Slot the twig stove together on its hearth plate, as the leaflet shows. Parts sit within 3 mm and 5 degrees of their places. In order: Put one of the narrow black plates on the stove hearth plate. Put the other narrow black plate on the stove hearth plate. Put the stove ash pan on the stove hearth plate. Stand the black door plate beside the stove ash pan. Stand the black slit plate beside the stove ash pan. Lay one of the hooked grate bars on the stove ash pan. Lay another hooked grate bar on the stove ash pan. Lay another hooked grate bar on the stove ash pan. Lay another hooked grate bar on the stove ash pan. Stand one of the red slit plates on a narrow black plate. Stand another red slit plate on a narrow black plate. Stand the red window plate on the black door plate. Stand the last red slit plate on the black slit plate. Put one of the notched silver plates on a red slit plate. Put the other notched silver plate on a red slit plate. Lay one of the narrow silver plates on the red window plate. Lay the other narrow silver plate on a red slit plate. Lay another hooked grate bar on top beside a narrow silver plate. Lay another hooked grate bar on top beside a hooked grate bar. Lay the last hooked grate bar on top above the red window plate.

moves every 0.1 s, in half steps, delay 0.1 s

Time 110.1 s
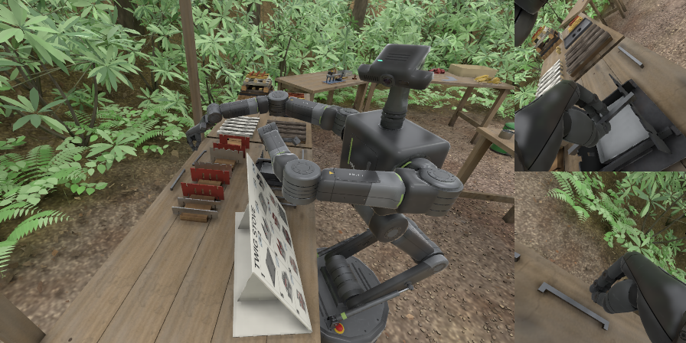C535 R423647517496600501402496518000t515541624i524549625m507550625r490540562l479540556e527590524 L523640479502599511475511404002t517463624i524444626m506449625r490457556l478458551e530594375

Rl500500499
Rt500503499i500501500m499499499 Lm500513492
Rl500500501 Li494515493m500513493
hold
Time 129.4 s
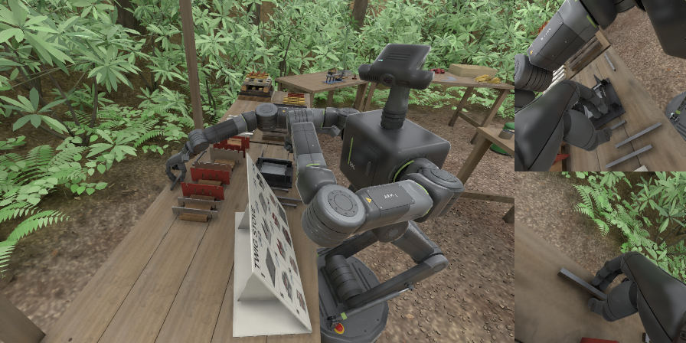C535 R415658464496600501401496513021t515529624i524565626m506565625r490540566l479539560e512595492 L538613434501600504483504401024t515472624i524434625m506434625r490459566l479461559e537582333

Rt500505500i500494500m500495500
Rt500505500i500494500m500495500
Rt500505500i500494500m500495500
Rt499505500i500493500m500494500
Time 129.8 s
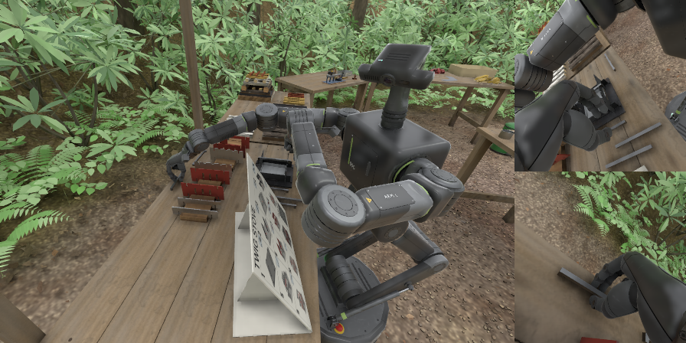C535 R415658464496600501401496513009t516534625i524558626m506559626r490540566l479539560e512595492 L538613434501600504483504401024t515472624i524434625m506434625r490459566l479461559e537582333

Rt499501499i499498499m500494499
Rt500505498i499496498m500498499
Rt501512496i498494497m500497497r500500498l500500498
Rt502519494i498491497m499495497r500500497l500500497
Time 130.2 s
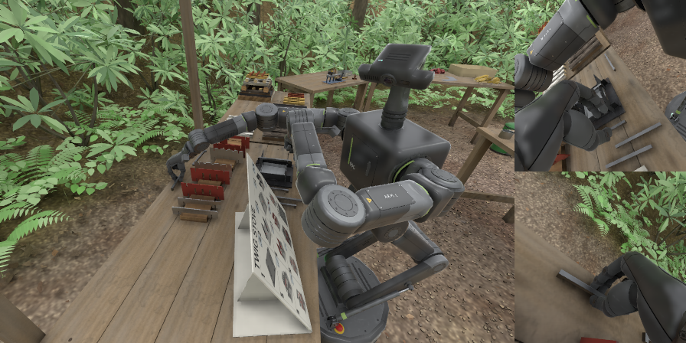C535 R415658464496600501401496513005t515534625i524554626m506554626r490540566l479539560e512595492 L538613434501600504483504401024t515472624i524434625m506434625r490459566l479461559e537582333

Rt502520493i498490497m499493496
Rm499492496r500500497l501500497
Ri497490496r500500497
Rl501501498
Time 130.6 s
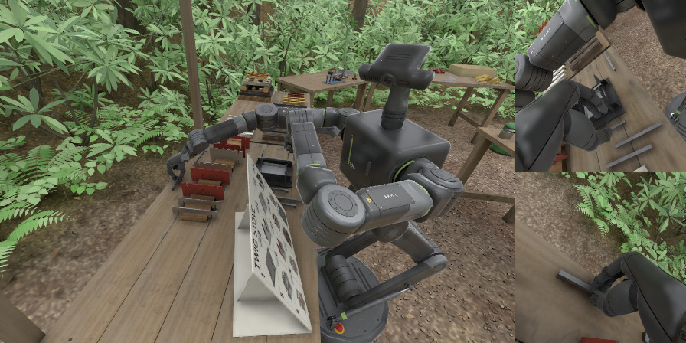C535 R415659464496600501401496513003t515537624i525554626m506555625r490540563l479539557e512595492 L538613434501600504483504401024t515472624i524434625m506434625r490459566l479461559e537582333

Rr500500497l500500498
hold
R503494497r500500497l500500498
R503490497
hold
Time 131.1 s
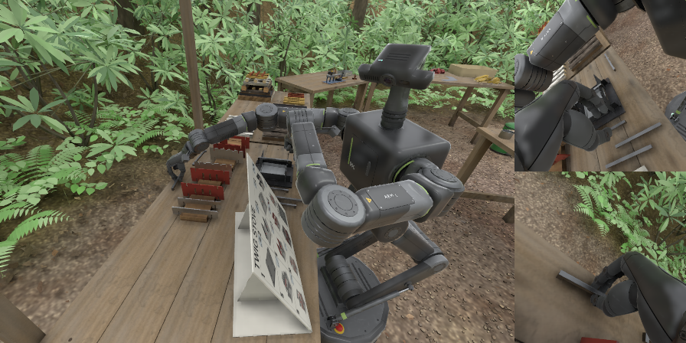C535 R415659464496600501401496513003t515537624i523554626m506555625r491540559l479539554e512595492 L538613434501600504483504401024t515472624i524434625m506434625r490459566l479461559e537582333

R503490500r499501498l500501499
hold
hold
R503496497r500502499l500501499
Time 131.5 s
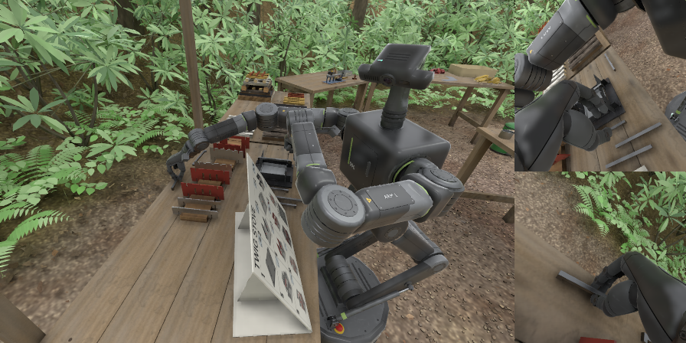C535 R415658464496600501401496513003t515537624i523554626m506555625r490541557l479541552e512594492 L538613434501600504483504401024t515472624i524434625m506434625r490459566l479461559e537582333

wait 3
R503496497
hold
hold
R504496499
hold
R504490499
